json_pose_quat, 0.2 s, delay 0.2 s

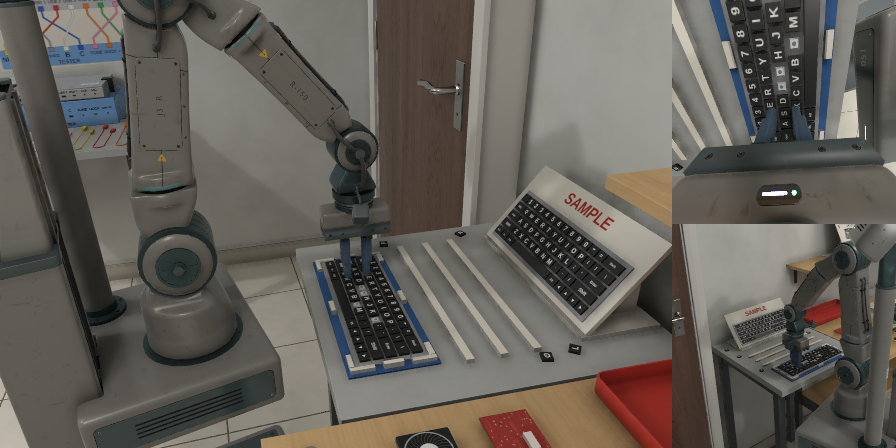R 343 -55 26, 0 0 -100, -97 26 0, 22. Base. Camera -25 -799 518, 37 82 -44, 90 -43 -5
{"arm": {"position": [0.343, -0.055, 0.026], "rotation": [0.000, 0.609, -0.793, 0.001], "gripper": 0.022}, "base": [0.000, 0.000, 0.000]}

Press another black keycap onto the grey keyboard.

{"arm": {"position": [0.343, -0.055, 0.032], "gripper": 0.008}}
